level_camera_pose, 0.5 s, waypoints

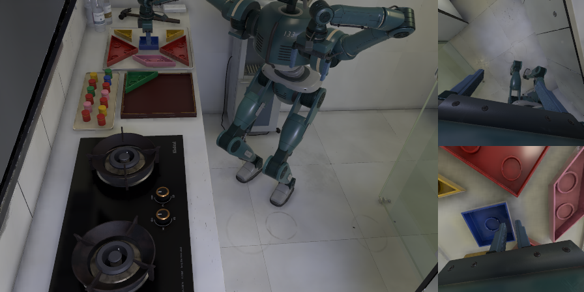R -287 970 1805, 0 100 1, 12 0 -99, 20. L 350 727 1209, 0 100 0, -78 0 62, 110. Base. Camera 1021, 4 67 74, 100 -6 0
R428743701500600501512500401020 L587682552500600500422500562110 B500500500

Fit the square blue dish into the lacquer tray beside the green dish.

R428748701500600500511500401020
